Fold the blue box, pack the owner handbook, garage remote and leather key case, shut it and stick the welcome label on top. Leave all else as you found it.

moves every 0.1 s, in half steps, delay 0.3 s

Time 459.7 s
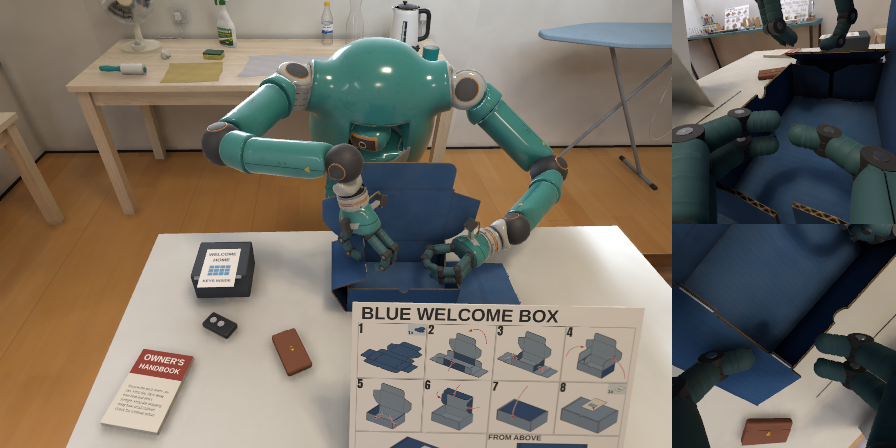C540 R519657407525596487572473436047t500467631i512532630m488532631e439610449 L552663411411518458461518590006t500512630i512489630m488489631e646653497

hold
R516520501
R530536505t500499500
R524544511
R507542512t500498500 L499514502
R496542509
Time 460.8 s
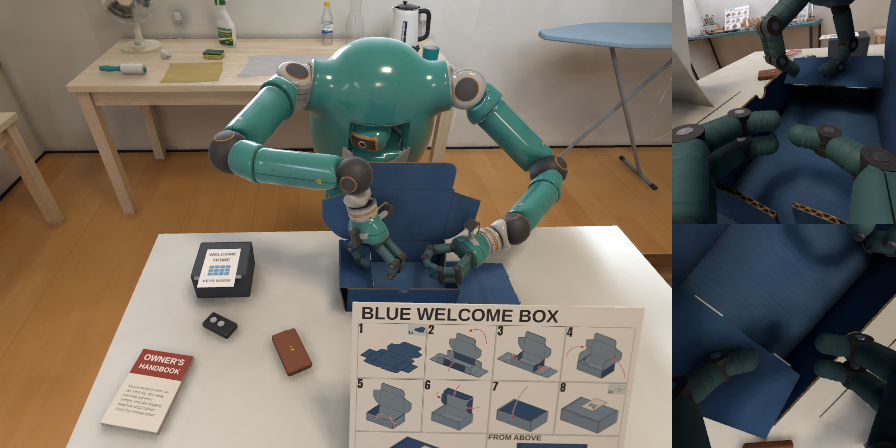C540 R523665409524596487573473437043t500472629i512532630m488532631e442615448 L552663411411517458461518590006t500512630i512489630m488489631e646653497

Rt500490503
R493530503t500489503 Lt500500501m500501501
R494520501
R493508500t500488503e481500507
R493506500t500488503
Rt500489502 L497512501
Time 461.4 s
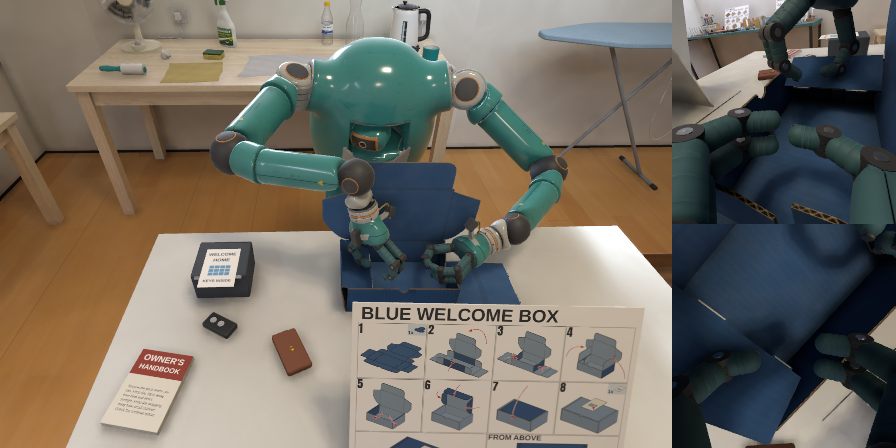C540 R523666410523597488573475437042t500473628i512532630m488532631e442615448 L552663411411518458461518590005t500512629i512489630m488489631e646653497

Lt500501500
Rt500491501
hold
R493512500
R490504501 Lm500500499
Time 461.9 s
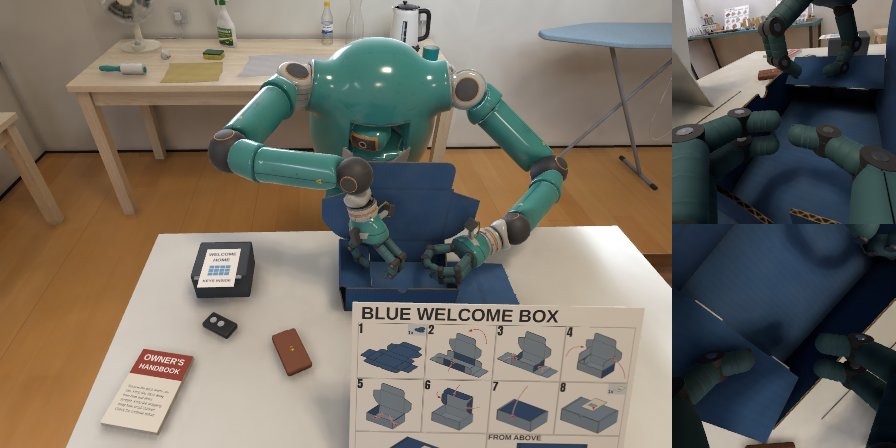C540 R523665410525596487572473436047t500467630i512532630m488532631e442614449 L552663411411517458461518590006t500512630i512489630m488489631e646653497

R488496500t500494502
hold
R494502498t500497501
hold
Rt500499500
R497504498t500500501 Lt500505500i500495500m500496500
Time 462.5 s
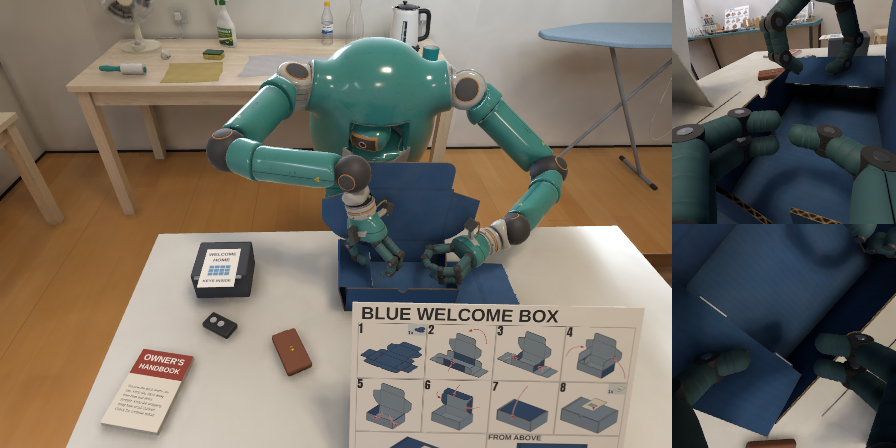C540 R522664410525596487572473436051t500464631i512532630m488532631e441614449 L551663411411517458461518590006t500512630i512489630m488489630e646653497

Lt500511501i500490501m500489501
Rt500500501 Lt500512500i500491500m500488500
Rt500501501 L499514502t500510500m500489500
L499514502t500506500m500493500
L499514502501500503500t500503500i500499500
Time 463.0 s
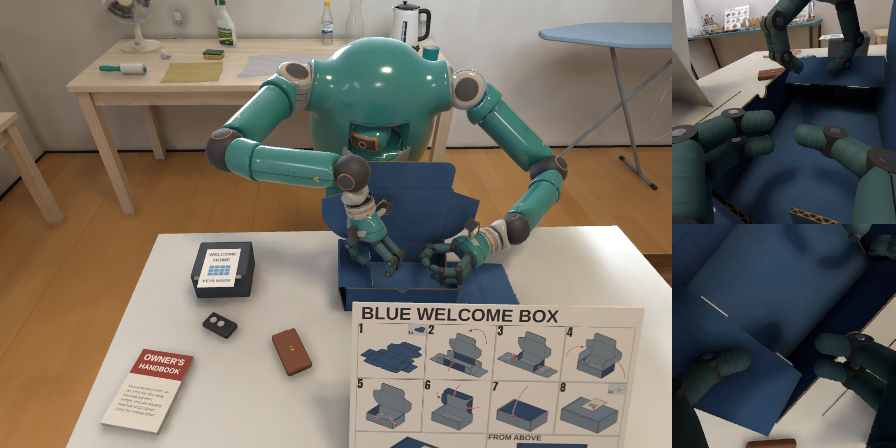C540 R522664410525596487572473436050t500465631i512532630m488532631e441614449 L551663411411517458461518590019t500519630i512483631m488483631e646653497

Rt500502500 Lt500501500m500499500
Lt500498500m500498500
Lt500493498i500502499m500502499
Lt500490497i500505498m500505498
Lt500488495i500508497m500509497
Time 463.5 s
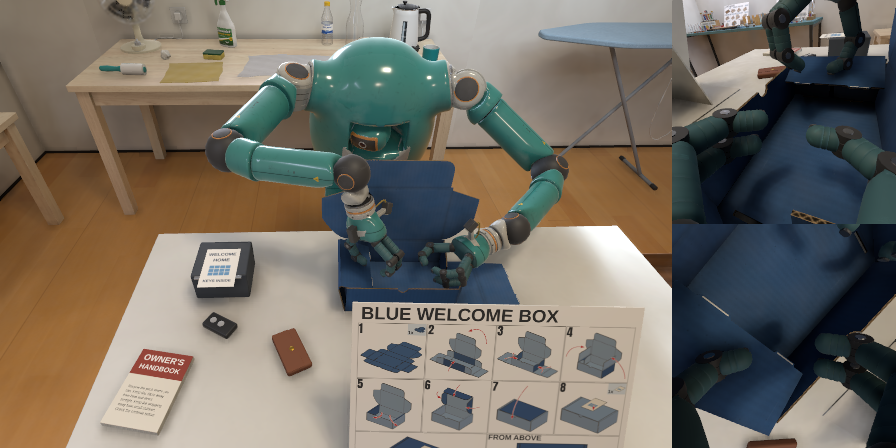C540 R522664410525596487572473436049t500465632i512532630m488532631e440614449 L551663411411518459461516591032t500526630i512480630m488475630e646652497

hold
Lt500496499i500503499m500505499
Lt500502502i500499501m500502501
Lt500504502i500497501
Rt500501500 Lt500505502i500496501
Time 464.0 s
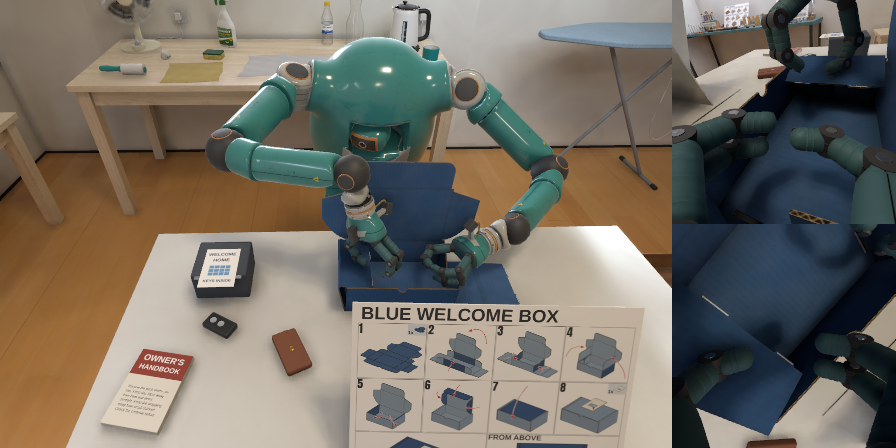C540 R522664410525596487572473436048t500466631i512532630m488532631e440614449 L551663411411518458461517591011t500513625i512487628m488481628e646652497

Ri500499500m500499500 Lt500504502i500496502m500500501
R507486493t500509499i500491500m500491500 Lt500504501
R520460487t500502499i500498500m500498500 Lt500503501i500498501m500499501
R510436488t500507496i500494498m500494498
R481424492501498498500t500515492i500487495m500487495 Li500498500
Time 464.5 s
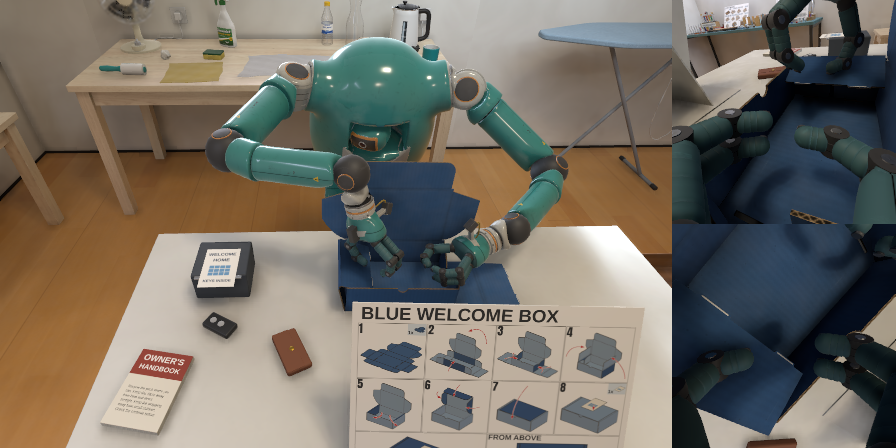C540 R522664410525596487572473436047t500467631i512531630m488531631e440614449 L551663411411518458461517591018t500517628i512483630m488481629e646652497

R448434495501492496500t500520490i500483493m500483493
R427448495500484488500t500499502i500500502m500499502 Lt500501500
R414464497498478484500t500493505i500503504m500503504e417492539
R411472497499474483500t500498503i500499502m500499502e420496543
R436482496500480486500t500498502i500502502m500503502e445500533
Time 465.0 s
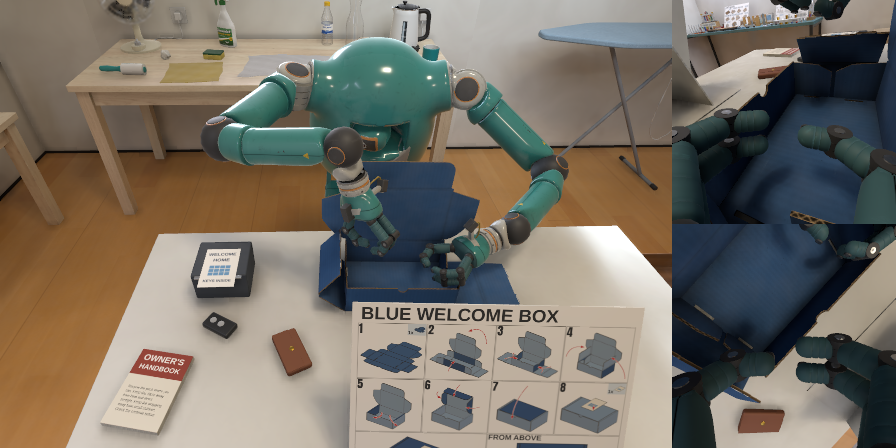C540 R519648408527596488573472438015t500484624i512517626m488517626e439607449 L551663411411518458461517591022t500520629i512481630m488480630e646652497

R473494497m500503501 Lt500501501
R497500498500498500500
hold
Rt500499500
hold
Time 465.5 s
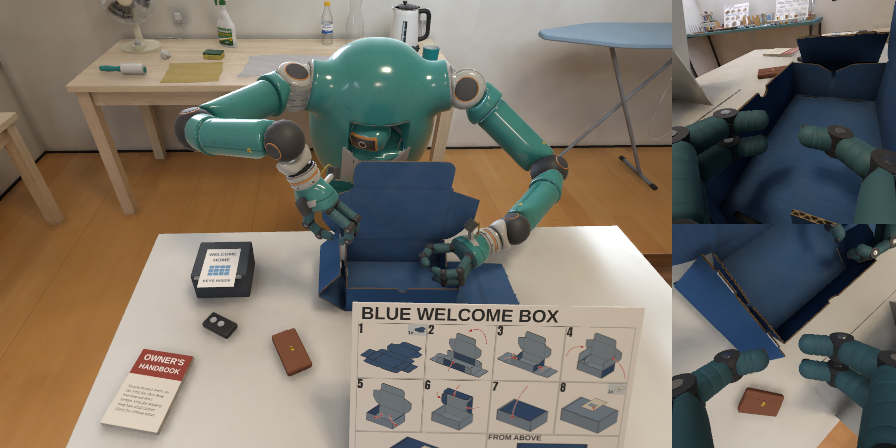C540 R502642408540591493578462451024t500479629i512520631m488520630e423606458 L551663411411518458461517591023t500520629i512480630m488480630e646652497

Lt500501500i500499500m500499500
L496512502t500504500i500497500m500497500
Lt500506501i500494501m500495501
L494512501499502504500t500506501m500495500
Lt500505500i500496500m500496500
L496512502499500504500
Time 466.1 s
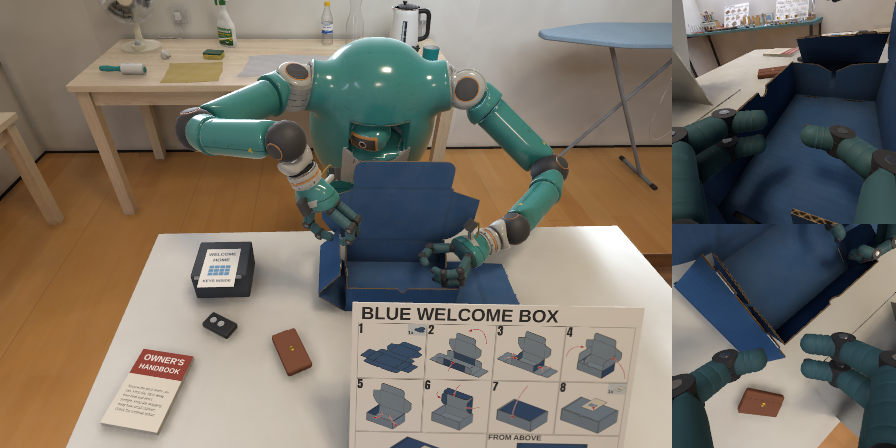C540 R502642408540591493579462451026t500478629i512521631m488521630e423606458 L551663411411518458461517591028t500523629i512478630m488478630e646652497

Lm500499500
hold
hold
R494504501501498498500
R462520511500484488500 Lm500501500
R426538521500468478500
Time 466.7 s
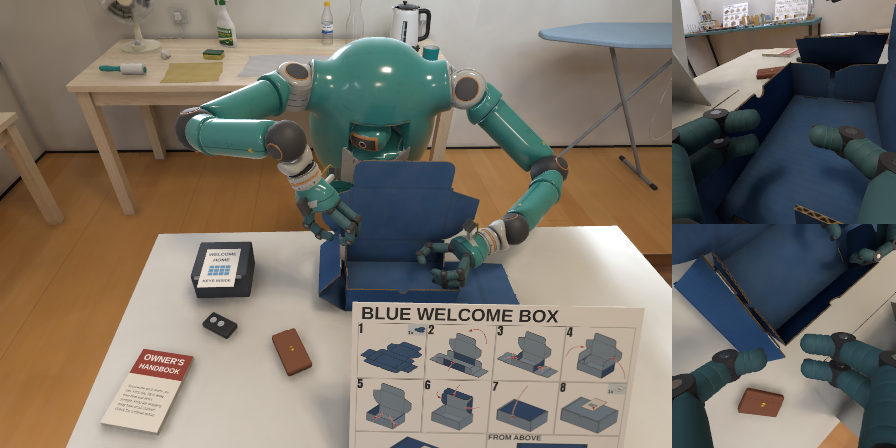C540 R502642408540591493579462451026t500478629i512521631m488521630e423606458 L550663411411518459461516591039t500529630i512474630m488472631e646652496

R409550527499462473500
R416558526498462470500 Lt500499500m500502500
R444576523501464462500
R478588519503470454500e486570529
R520582513503480462500e506568509
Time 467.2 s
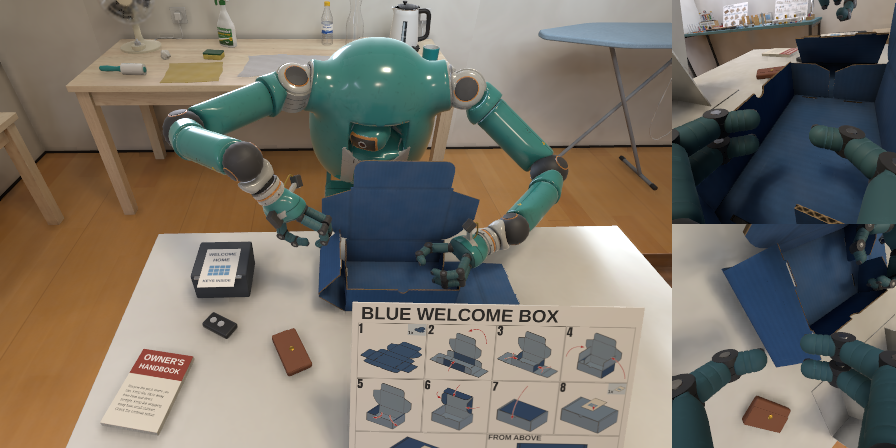C540 R487650413555584504580449470026t500478629i512521631m488521630e412612467 L550663411411519459462516591039t500529630i512474630m488472631e646652496

R546564506501492477500
R539536502499498490500
hold
R501502498500500500500
Lm500501500
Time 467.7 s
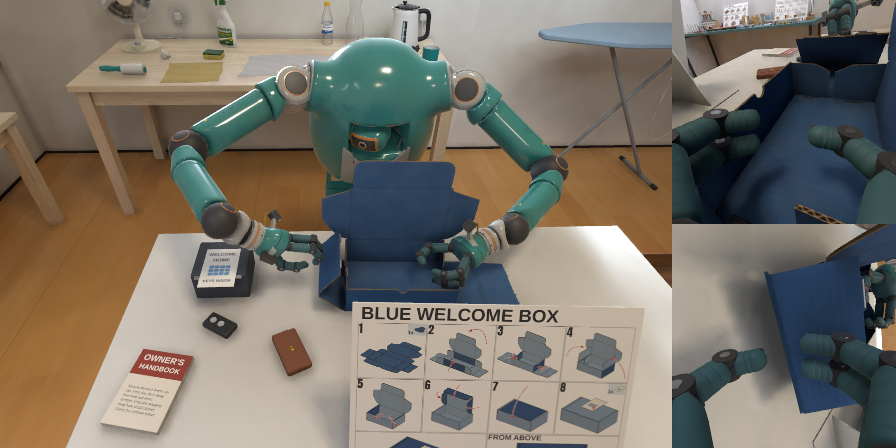C540 R489669418576563517565426483026t500478629i512521631m488521630e409628474 L551663411411518459461516591037t500528630i512474630m488473631e646652496

R500500500
R504500501
R529502500
R554504502
R561500502
R558496502
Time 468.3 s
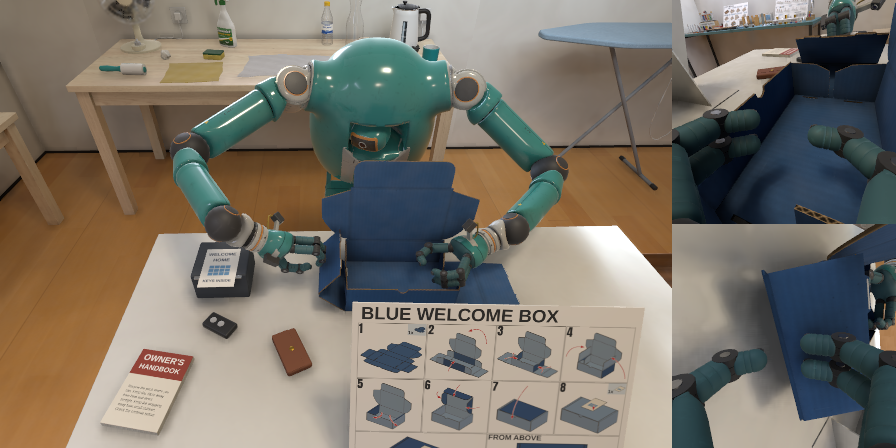C540 R490669418576562517565426483026t500478629i512521631m488521630e409630473 L551663411411518459461516591037t500528630i512474630m488473631e646652496

R551496502502500504500m500501502
R547500502503498509500m500500503 Lt500499499
R535504501507494519500t500501500m500498502 L501514503
R522504500511492526500e539474461
R513508499515490529500t500501501e545474460
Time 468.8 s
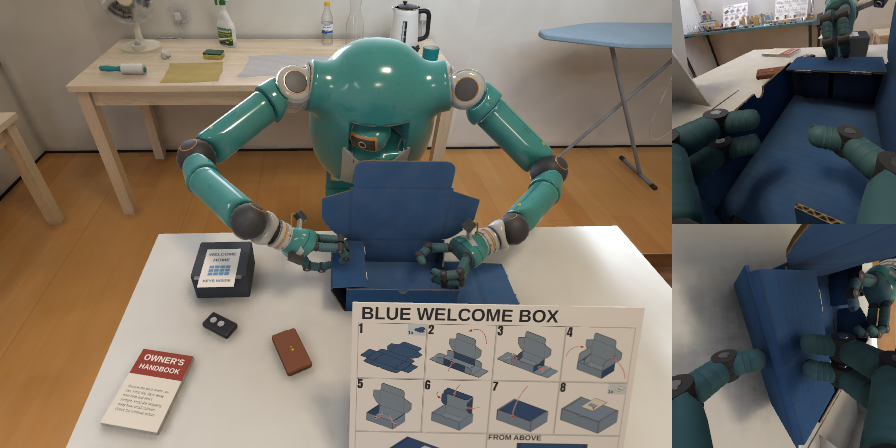C540 R503668419576563517565426483028t500477629i512521631m488523630e415632468 L550663411411518459461516591037t500528630i512474630m488473631e646652496

R507512500514490530500m500497499e546476463 L499512502t500501500
R504514501511490531500m500497499 L499514502t500501501
R506516502508488532500
R506520502507488533500m500497499
R504520501507488533500
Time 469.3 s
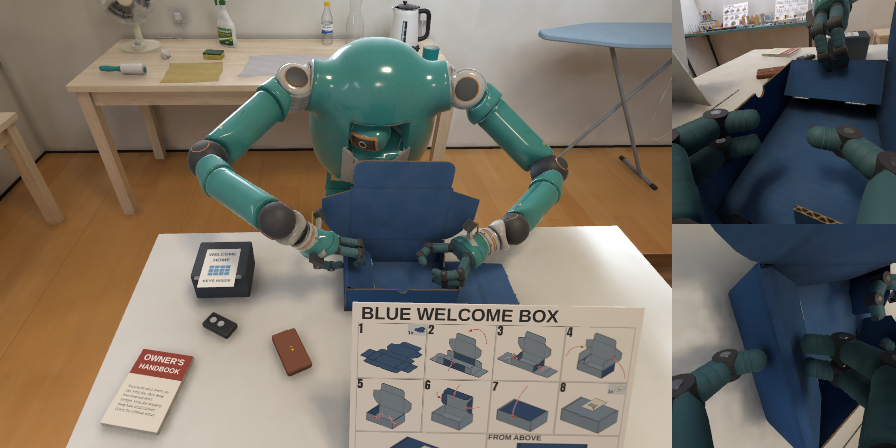C540 R508669419558576529582445482027t500478629i512521631m488523632e426626458 L551663411411519459461516591036t500527629i512474630m488474631e646652496

R504522501501488532500m500497499
R503526502495486533500
R503528502489488531500
R502528501484490528500m500498499
R502528501481492526500
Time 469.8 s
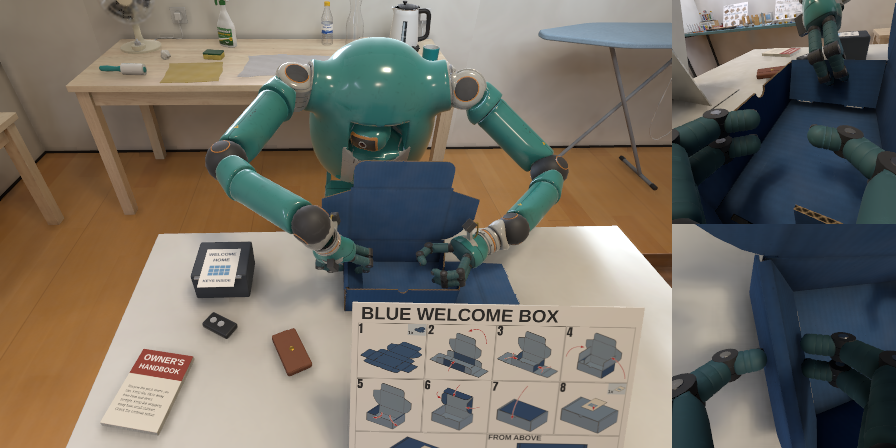C540 R508673419532587538595470489026t500478630i512521631m488521631e440622450 L551663411411519459461516591037t500528630i512474630m488474631e646652496

R502526501479492525500
R502514501486496515500m500499500
Rt500501499m500500501
Lm500501501
hold
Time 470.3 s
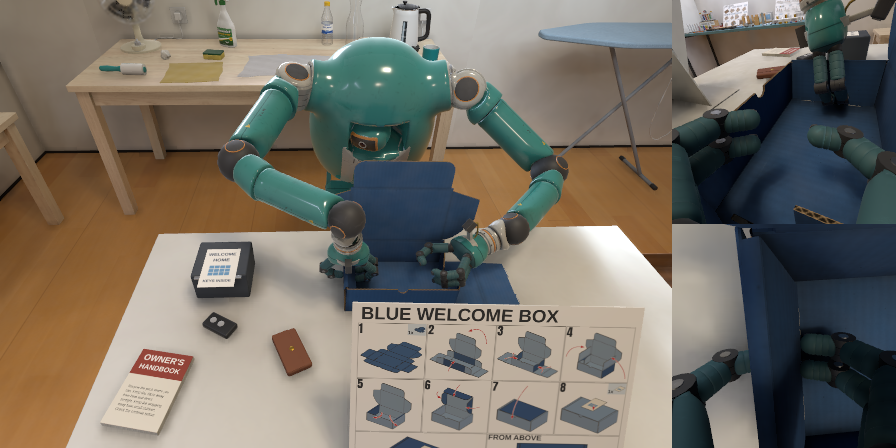C540 R508681420501596526600498502025t500478630i512521631m488520630e447620447 L551663411411519459461516591037t500528630i512474630m488474631e646652496

R501502498
Rm500501500 Lm500501500
Ri500495500m500499500
R499504497499500502500m500499500 Lm500501499
R499504497498498503500i500495500m500499500
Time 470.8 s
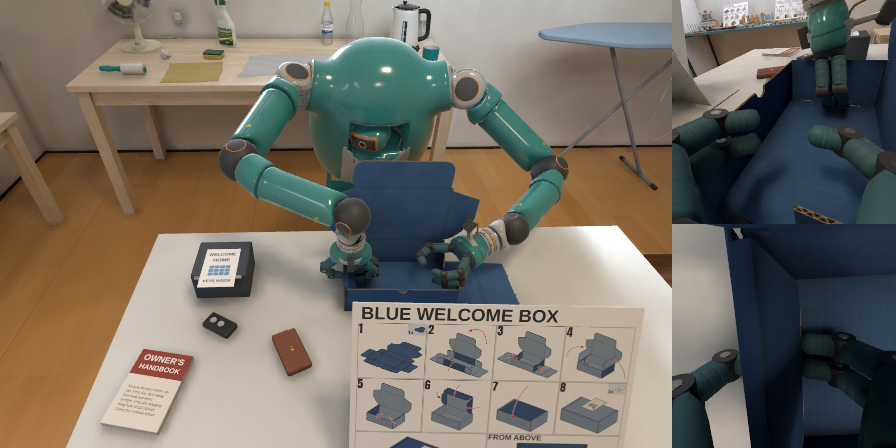C540 R508681420499597524600500502025t500478629i512521631m488520631e447619447 L551663411411519459461516591037t500528630i512474630m488473631e646652496

R498502496t500504499i500498499m500498499
R498502496496500502500t500510495i500494496m500493496
R498502496t500516491i500489493m500488494
R498500496499500502500t500515491i500488493m500488494
R501500496499498502500t500514493i500489495m500490496
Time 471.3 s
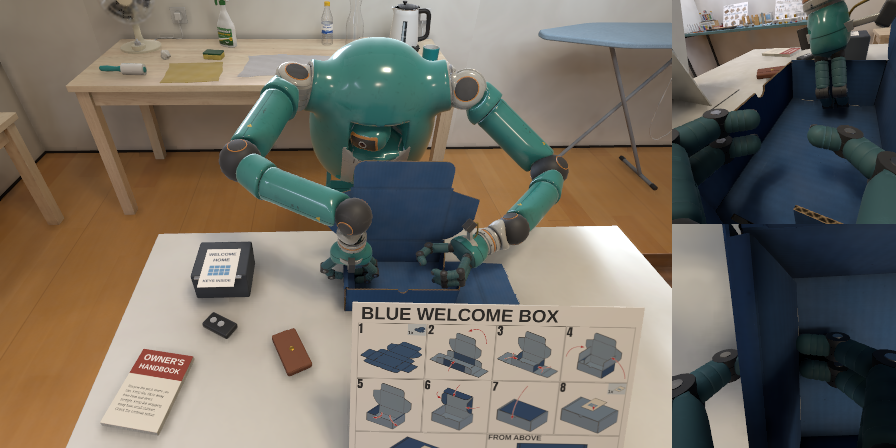C540 R508681420498597523600501503022t500479629i512517631m488519630e447619447 L551663411411519459461516591037t500528630i512474630m488474631e646652496

R504500498496498502500t500511496i500491497m500492498
R504498498t500511496i500491497
R502498497499500502500t500512494i500489496m500491497e504490498
R502500497499500502500t500513493i500488495m500490496
R502500497496500502500t500514493i500487494m500488495
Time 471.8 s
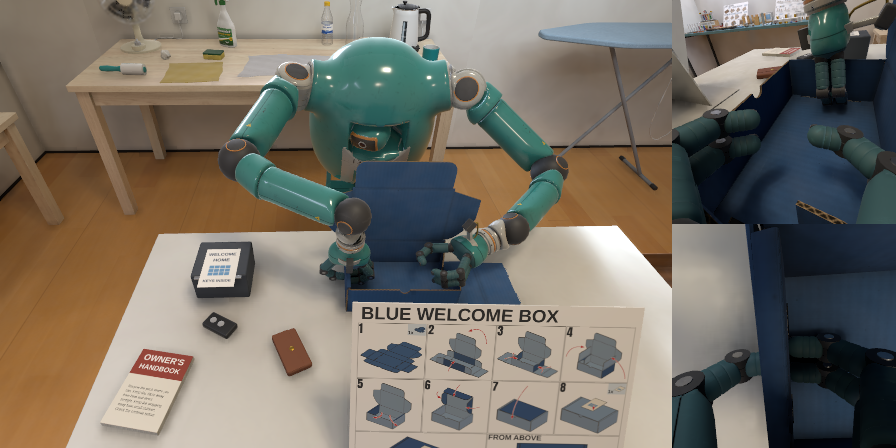C540 R506682419496598520600504503005t500488626i512510628m488510627e447619447 L551664411411519459461516591037t500528630i512474630m488474631e646652496

R501500496t500515492m500488494
R499502494498500503500t500515491i500487493m500488493 Lt500501499
R499502494498500503500
R498502496
R498502496499500502500
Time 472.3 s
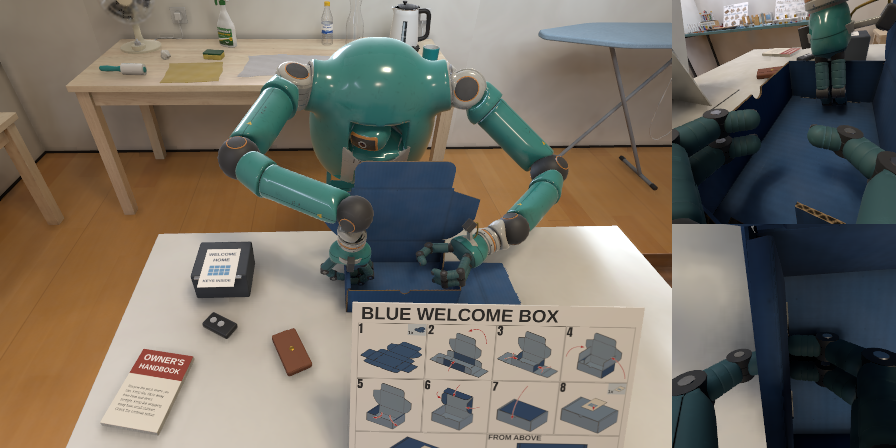C540 R506682418494598518600505503004t500489628i512510630m488510630e447618447 L551663411411519459461516591037t500528630i512474630m488474631e646652496

hold
Lt500500501
hold
Rt500508495i500493496m500493496
Rt500499500i500499500m500499500 Lt500499500
Rt500498500i500501500m500501500
Rt500497500i500503500m500503500
Rt500497500i500504500m500504500
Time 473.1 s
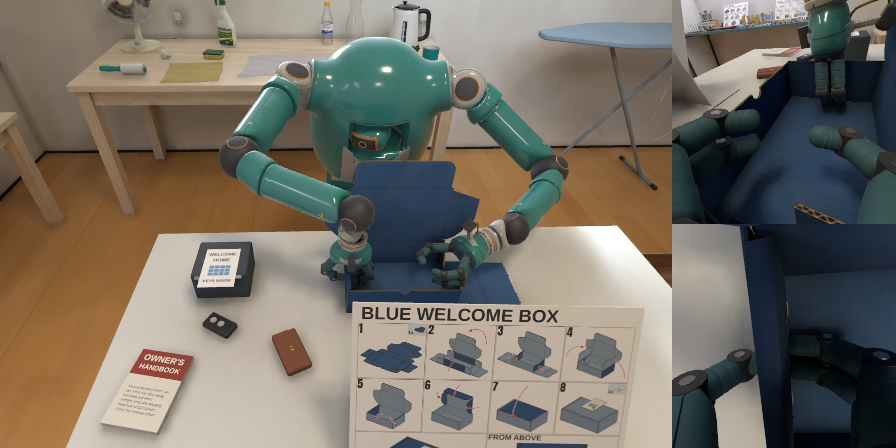C540 R506682418493598518600506504004t500489628i512510630m488510630e447617447 L551663411411519459461516591037t500528630i512474630m488474631e646652496

Rt500493500i500509500m500508500
Rt500493500i500510500m500509500
Ri500507500m500506500
Ri500502500
Rt500499501
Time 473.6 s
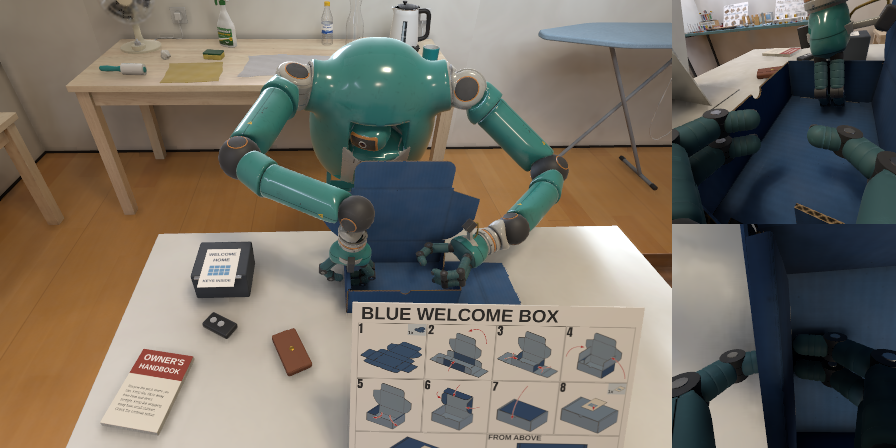C540 R506682418493598517600507503018t500482629i512517630m488517630e447617447 L551663411411519459461516591037t500527629i512474630m488474631e646652496

Rt500499501
Lt500501500
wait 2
R503492502509502489500
R505484503520506480500
R505482503524506478500
R508482503522506476500 Lm500500499
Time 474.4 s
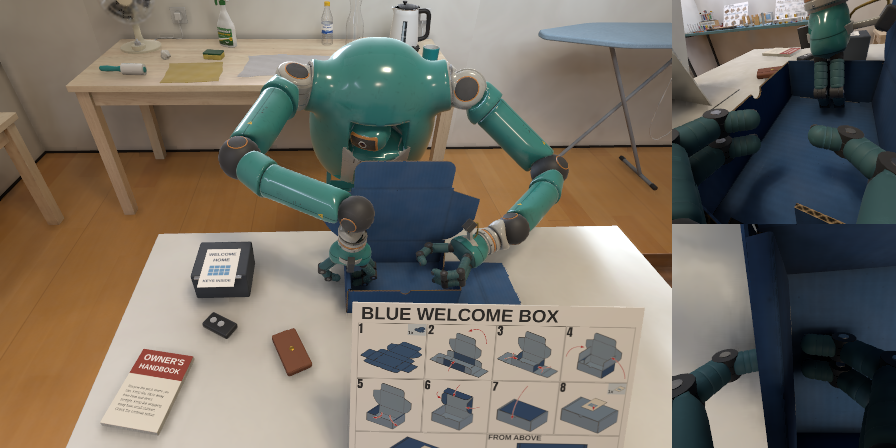C540 R506682418494598518600506503026t500478630i512521630m488521630e447617447 L551663411411519459461516591037t500528630i512474630m488474631e646652496

R506482502522508474500 L499512502m500500499
R501480498519510471500 Lm500500501
R498478499514512471500 Lm500500501
R498480499511512472500 Lt500499500
R496494499511514472500 Lm500501500
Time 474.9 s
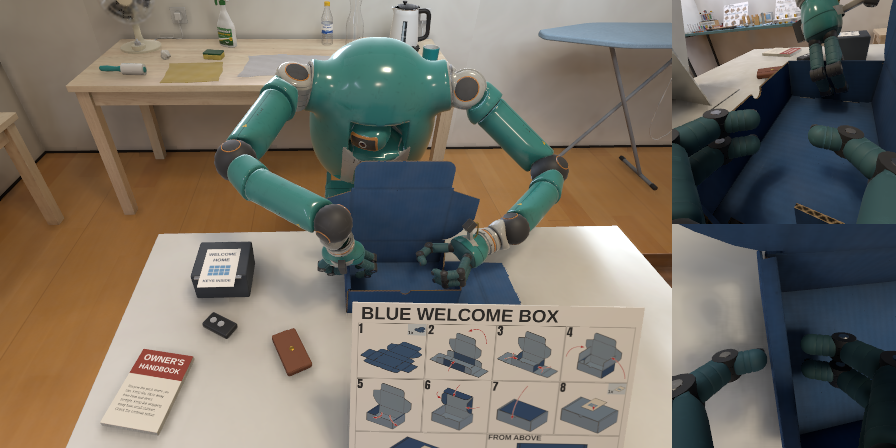C540 R508677420515592536599486496026t500478630i512521630m488521630e444620448 L551663411411519459461516591037t500528630i512474630m488473630e646652496

R493508500511514472500
R491518499511514472500
R493520500510514473500e469528523 Lm500502500
R494514501506510483500 Lt500501500
hold
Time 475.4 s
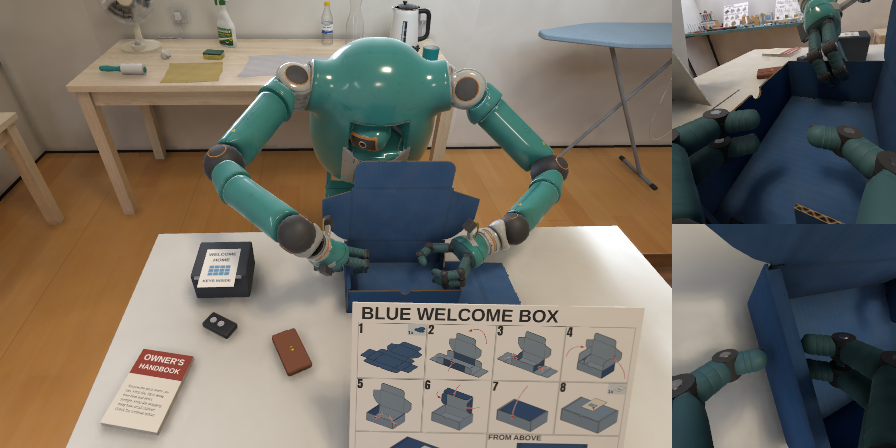C540 R508674420546578542589459480026t500478630i512521630m488521630e436626453 L551663411411519459461516591037t500527629i512474630m488473631e646652496

hold
hold
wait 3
Lm500501499
R500500500
hold
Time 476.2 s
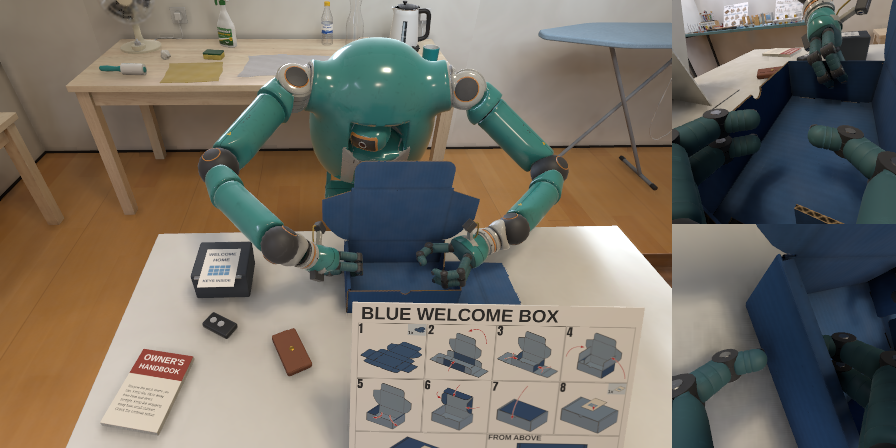C540 R507676420556571542583451473026t500478630i512521630m488521630e431630456 L551663411411519459461516591037t500528630i512474630m488474630e646652496

Lm500501500
hold
Rt500505500i500495500m500495500
R501504498
Ri500495500m500495500
R500504500t500503500i500495500m500501500 Lm500501501
Ri500501500m500501500
R498504499t500503500i500501500
Rt500500499i500498499m500497499 Lm500501500
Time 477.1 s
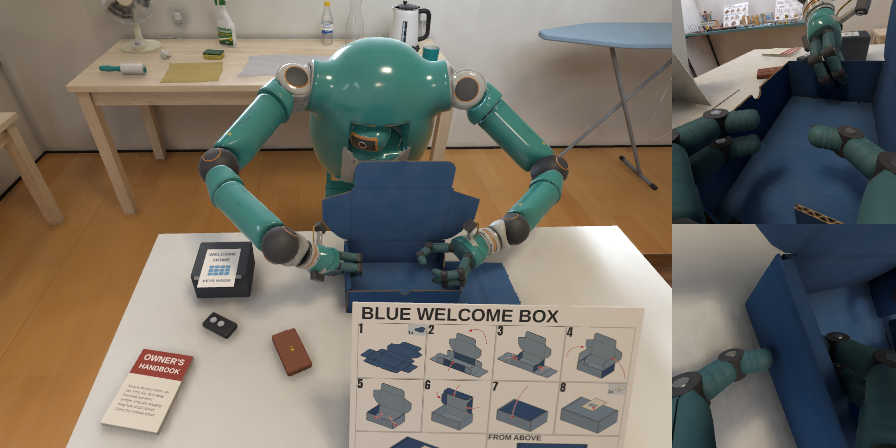C540 R508676420556571542583451473017t500482630i512516631m488517631e432630456 L551663411411518459461516591037t500528630i512474630m488474630e646652496

Rt500502497i500494498m500495498
Rt500505496i500492497m500492497
Ri500492496
Rt500506497i500492496m500493497
R498504499
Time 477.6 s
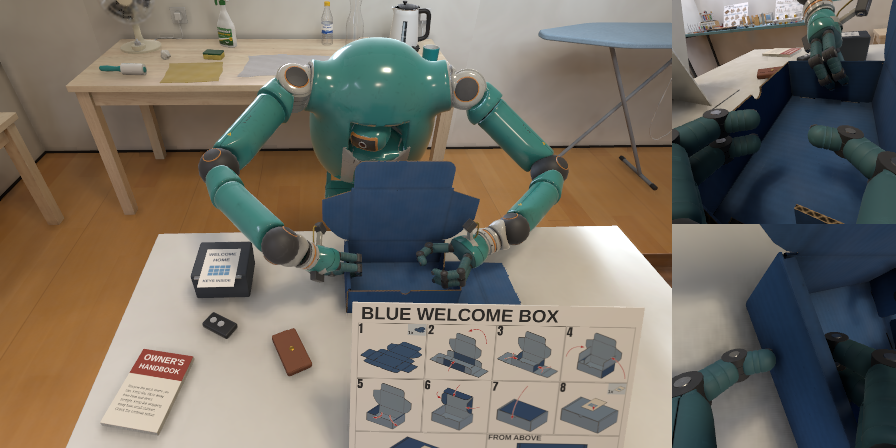C540 R507677420556571542583451473015t500485628i512516631m488517630e431630456 L551663411411518459461516591037t500528630i512474630m488474631e646652496

R498510499 Lt500499500m500501499
R499516497
R499520497t500505498m500493497
R501522498t500505499
R501522498
R501522498 L497514501t500501500
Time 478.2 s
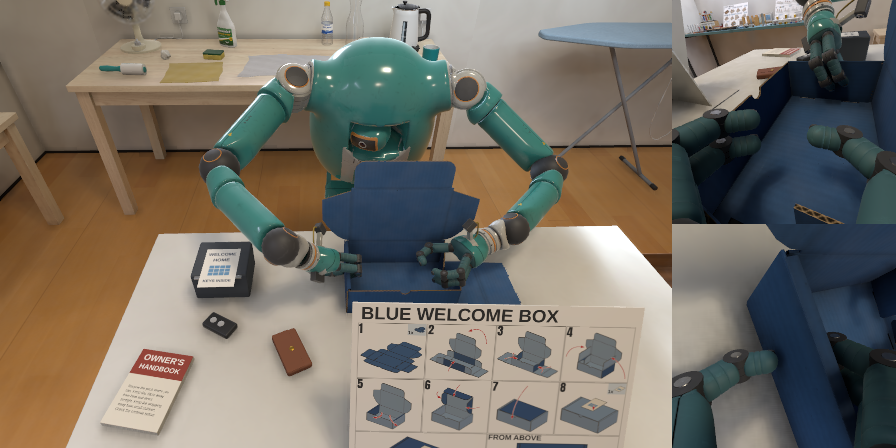C540 R507677420556571542583451474011t500487626i512515630m488516630e432630456 L551663411411518459461516591036t500527630i512474630m488474630e646652496

R503524499503502499500
R503524499
R503524499 L500514500
Lm500500501
R503524499
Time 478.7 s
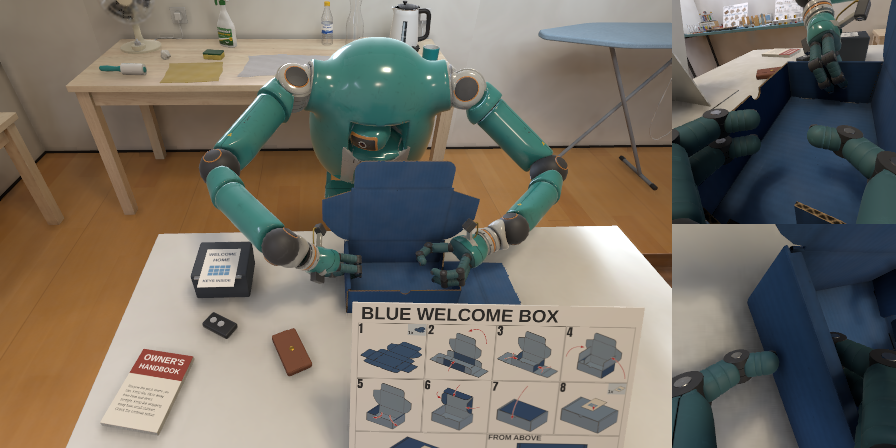C540 R507678420556572541583450475011t500487625i512515630m488516630e432631456 L550663411411518459462516591037t500527630i512474630m488474630e646652496

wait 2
R503526499 L504492501t500509502i500492504m500492504e497510508
L509472501502504501500t500515510i500489510m500487511e503498502
L520464499510512488500t500518512m500488510e514462483
L532468495519520471500t500508508i500493507m500492507e519426460
L542474494521526464500t500501503i500496504m500498502e514414452
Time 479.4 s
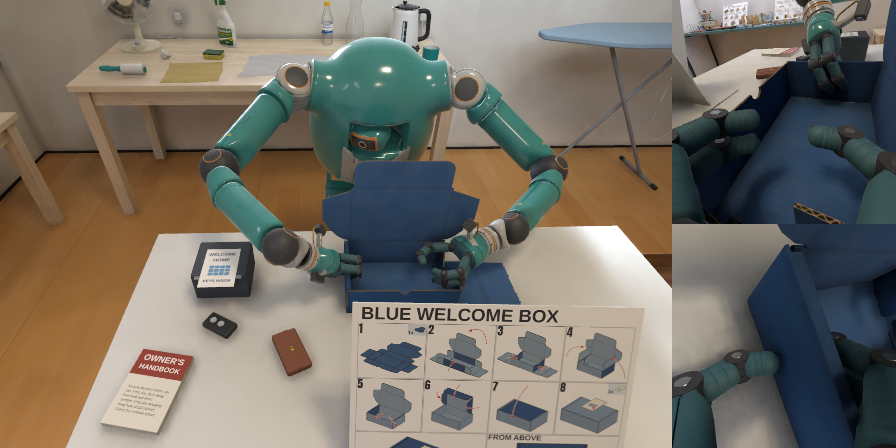C540 R507678420556572541583450475011t500487625i512515630m488516630e432631456 L551663411411519459462516591041t500529630i512472632m488471632e646652496

L552484498523526465500e507422457
L569488504519520471500
L582496510514514478500t500499499
L587500513511512483500
L587504513509510487500
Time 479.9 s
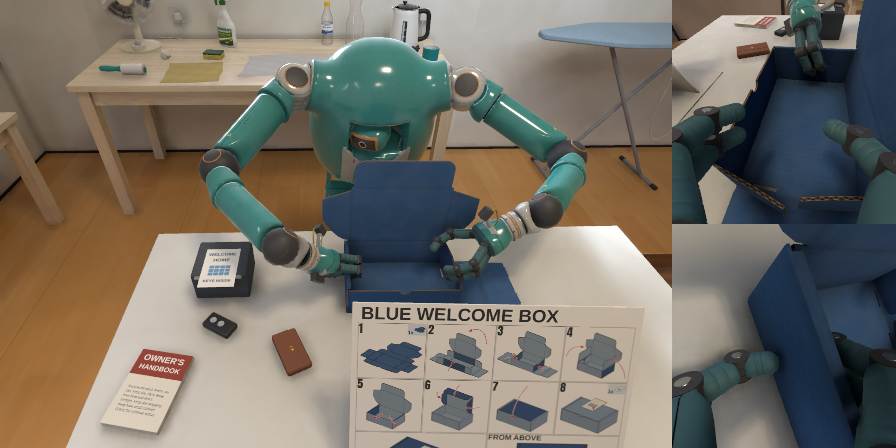C540 R508678420556572541583450475011t500487625i512515630m488516630e431631456 L560656412413545480482508598067t500543642i512459643m488459643e650635487

L582514513508508488500
L573526512507508490500
L546550506
L516568501502502497500
L482564498
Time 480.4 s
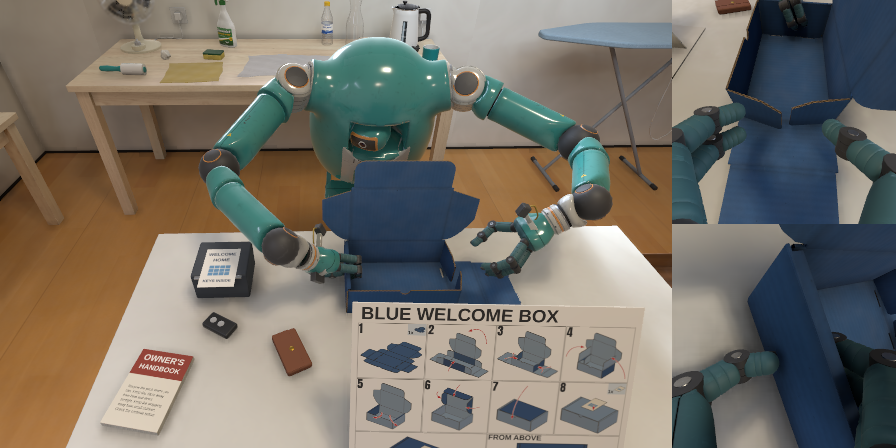C540 R508678420556572541583450475011t500487625i512515630m488516630e431631456 L583656417420560494493501600066t500542641i512459643m488459643e654627490

L463544495
L472522496
hold
L499502497
hold
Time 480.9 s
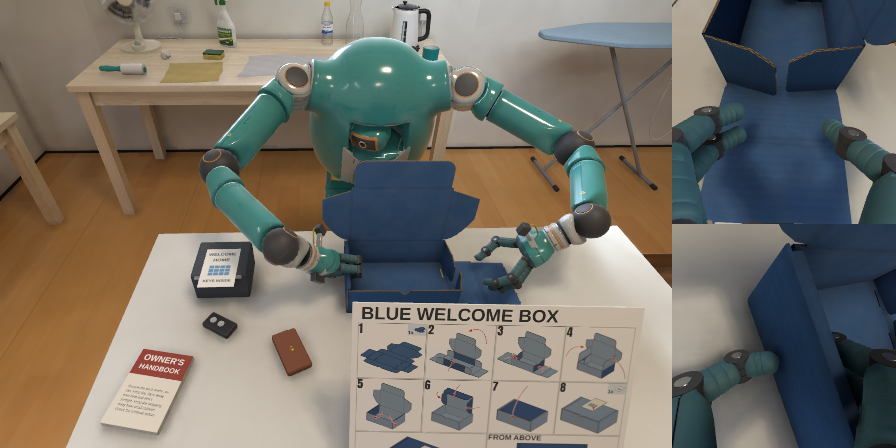C540 R508678420556572541583450475011t500487625i512515630m488516630e431631456 L585670418422562497496499600066t500542641i512459643m488459643e653632491

hold
hold
hold
L499500497
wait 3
L482502495t500509504i500491504m500492504e497496493
